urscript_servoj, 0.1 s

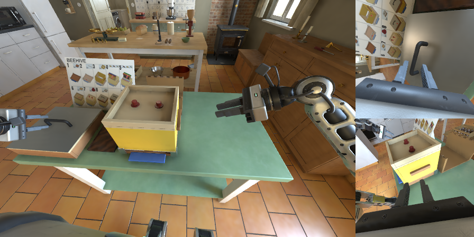R joints 39 43 -30 113 -86 71 -34, 435 -82 246, 15 82 -55, 98 -17 1, 28. L joints 70 104 -101 83 -33 20 -149, 374 649 130, 74 5 -67, -66 -6 -75, 34. Torso joints 439. Base. Head 9 46. Camera 119 13 514, 69 11 -72, 15 -99 0
servoj([0.6879, 0.7530, -0.5290, 1.9703, -1.5046, 1.2319, -0.5902]) # right
rq_move(190) # right
servoj([1.2190, 1.8188, -1.7636, 1.4485, -0.5688, 0.3529, -2.5986]) # left
rq_move(177) # left
set_torso([0.439])
set_base([0.000, 0.000, 0.0000])
set_head([0.1556, 0.8024])

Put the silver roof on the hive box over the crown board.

servoj([0.6873, 0.7538, -0.5286, 1.9720, -1.5047, 1.2315, -0.5896]) # right
servoj([1.2188, 1.8019, -1.7710, 1.4339, -0.5682, 0.3450, -2.6054]) # left
set_base([0.000, 0.000, 0.0002])
set_head([0.1530, 0.8019])
